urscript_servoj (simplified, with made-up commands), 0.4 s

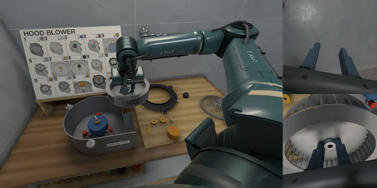R joints 108 60 -106 119 -103 84 88, 457 -281 980, 31 -16 -94, 48 87 1, 23. L joints -11 31 -90 31 -67 16 -148, -144 375 396, -42 -10 -90, -75 59 29, 41. Torso joints 373. Base. Head -40 40. Camera 95 -54 1311, 59 -49 -64, -64 -77 0
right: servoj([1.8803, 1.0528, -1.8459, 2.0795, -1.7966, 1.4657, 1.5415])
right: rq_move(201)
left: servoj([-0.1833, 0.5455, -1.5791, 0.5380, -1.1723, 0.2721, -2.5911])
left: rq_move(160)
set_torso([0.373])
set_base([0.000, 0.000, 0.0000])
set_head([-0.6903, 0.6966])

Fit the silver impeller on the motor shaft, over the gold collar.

right: servoj([1.8381, 0.7354, -1.8239, 1.9892, -1.7733, 1.4742, 1.7666])
right: rq_move(228)
set_base([0.000, 0.000, -0.0001])
